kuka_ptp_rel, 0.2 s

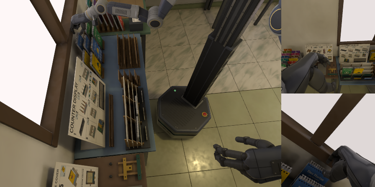R joints 68 30 -22 70 24 -40 -15, 477 -657 1032, 29 -24 -93, 73 -57 38, 10, tips 15 29 125, 15 64 126, 6 44 74, -10 40 66, -21 39 59. L joints 59 68 -43 73 94 -91 -4, 531 307 1286, -13 -55 -83, -93 35 -9, 57, tips 15 -11 124, 24 -82 125, 6 -83 125, -10 -40 66, -22 -39 60. Torso joints 769. Base. Camera 768 221 1750, -33 -36 -87, -72 69 -1

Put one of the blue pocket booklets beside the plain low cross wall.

R: PTP_REL {A1 -0.19, A2 -0.21, A3 0.02, A4 0.22, A5 -0.35, A6 0.03, A7 0.31}
L: GRIP(56.6)
